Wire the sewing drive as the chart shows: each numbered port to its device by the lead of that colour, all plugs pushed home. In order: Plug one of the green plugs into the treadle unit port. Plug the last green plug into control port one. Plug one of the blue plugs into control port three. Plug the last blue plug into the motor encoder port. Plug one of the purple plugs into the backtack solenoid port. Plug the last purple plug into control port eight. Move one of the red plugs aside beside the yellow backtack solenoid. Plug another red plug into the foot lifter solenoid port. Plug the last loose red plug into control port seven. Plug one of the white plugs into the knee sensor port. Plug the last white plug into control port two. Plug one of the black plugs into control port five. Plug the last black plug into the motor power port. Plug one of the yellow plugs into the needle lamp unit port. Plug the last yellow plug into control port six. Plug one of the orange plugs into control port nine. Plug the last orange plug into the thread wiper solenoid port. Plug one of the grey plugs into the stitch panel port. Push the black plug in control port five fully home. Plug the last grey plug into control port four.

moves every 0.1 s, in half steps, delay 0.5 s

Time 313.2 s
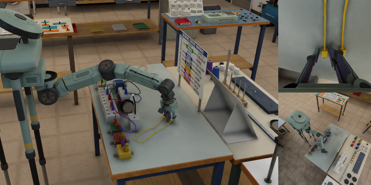C529 R549756637518596520428499569031e457692666

R500500500500500500490
R500496500
R498480499
R498462499e494480494
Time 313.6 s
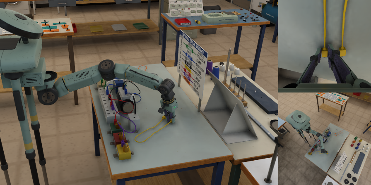C529 R549756637518596520428499569018e457692666

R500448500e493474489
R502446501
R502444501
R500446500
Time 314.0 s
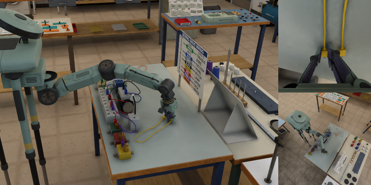C529 R549756637518596520428499569018e457692665

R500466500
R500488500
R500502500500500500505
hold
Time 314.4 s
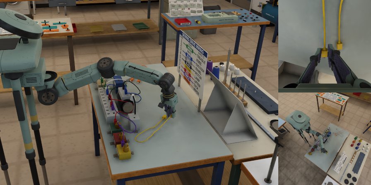C529 R549746637518596519428500569019e456688664

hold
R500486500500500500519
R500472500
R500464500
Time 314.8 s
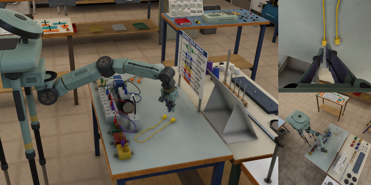C529 R549739637518596519428500569006e456685662

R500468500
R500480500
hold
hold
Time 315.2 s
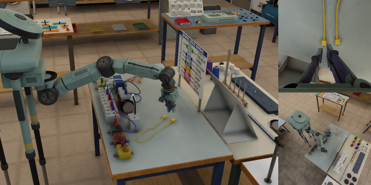C529 R549738637518596519428500569015e456685662

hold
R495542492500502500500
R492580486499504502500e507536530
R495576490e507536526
